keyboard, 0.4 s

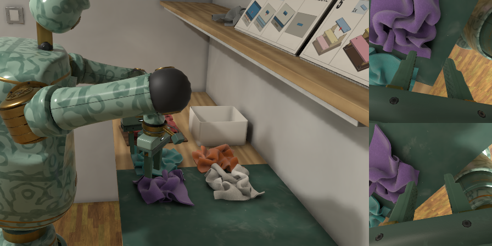R -63 533 1047, -2 100 8, -42 7 -90, 41. L -114 533 1187, 3 100 2, -94 4 -33, 40. Base. Camera 693, 2 35 94, 100 -5 0

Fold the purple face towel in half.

R> a6 f18 w25 k2 q14 l1 L> a5 f18 w25 e3 j1
